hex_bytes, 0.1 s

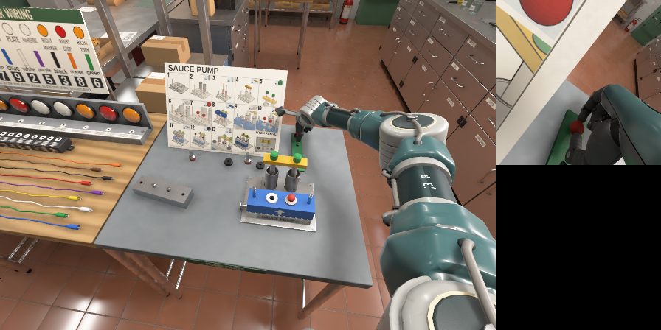R 196 608 680, -3 100 -1, 14 1 99, 9, tips 17 29 106, 18 62 108, 7 44 73, -10 40 66, -21 39 59. Base. Head -23 49. Camera 1469, 0 75 66, 100 0 0

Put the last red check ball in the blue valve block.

8107BF7A98007E781CFFF80D8117F98008008008018007F0800800800800800800800800800800800
